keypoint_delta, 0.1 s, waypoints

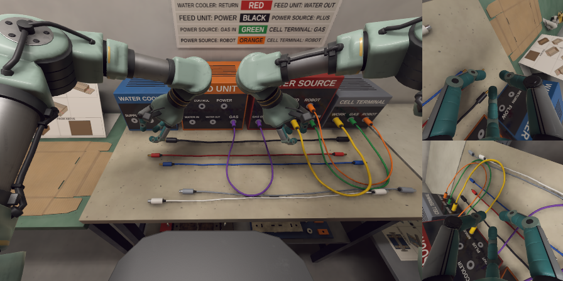R 251 357 389, 65 76 0, -76 65 -1, 28, tips 0 -22 147, 19 11 147, -19 11 147. L -190 374 415, -64 77 2, -77 -64 2, 29, tips 0 23 147, 20 -11 147, -19 -11 147. Base. Head 0 45. Camera 528, 0 71 71, 100 0 0

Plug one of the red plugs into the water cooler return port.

R501500500503498500496504500t500500500i500500500m500500500 L500545498505504501498498501t500499499i500500500m500500500 B500501500 E500499
